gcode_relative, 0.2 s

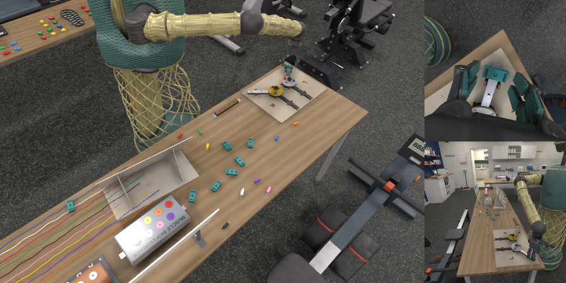R 798 266 63, 0 0 -100, 99 14 0, 68. Base. Camera 770 -1349 1232, -17 59 -79, 96 29 0

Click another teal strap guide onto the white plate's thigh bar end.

G91 G1 X-2.6 Y-13.5 Z28.9 A-0.1 B0.0 C-2.0 S74.4
